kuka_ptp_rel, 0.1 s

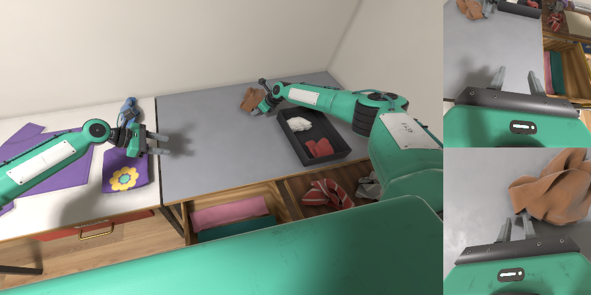R joints 69 37 -96 51 110 -38 -40, 794 -333 826, 39 34 -85, 66 -75 0, 26. L joints 53 48 -71 101 109 -47 -59, 563 95 962, 3 -82 -57, -100 -3 -1, 50. Torso joints 725. Base. Head -12 54. Camera 128 -16 1507, 57 -12 -81, -21 -98 0

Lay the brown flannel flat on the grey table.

R: PTP_REL {A1 -0.15, A2 -0.38, A3 0.18, A4 -0.63, A5 0.15, A6 -0.11, A7 -0.34}
